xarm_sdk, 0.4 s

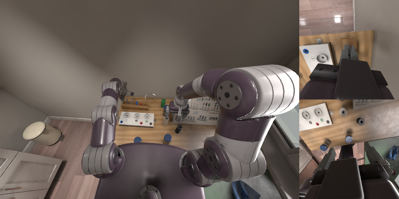R 325 -131 362, 0 0 -100, 0 -100 0, 94. L 598 307 121, 6 20 -98, 97 -26 0, 10. Base. Camera 16 6 938, 59 4 -81, 7 -100 0
right.set_servo_cartesian([324.8, -130.5, 361.6, 180.0, 0.1, 0.0])
right.set_gripper_position(850)
left.set_servo_cartesian([598.1, 306.6, 120.9, 179.8, -12.3, 74.9])
left.set_gripper_position(90)
base.move(0.0, 0.0, 0.0)

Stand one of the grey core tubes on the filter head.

right.set_servo_cartesian([325.1, -130.5, 361.5, 180.0, 0.2, 0.0])
left.set_servo_cartesian([597.9, 307.3, 127.7, 179.8, -12.3, 74.9])
left.set_gripper_position(0)
base.move(-0.1, 0.0, 0.0)
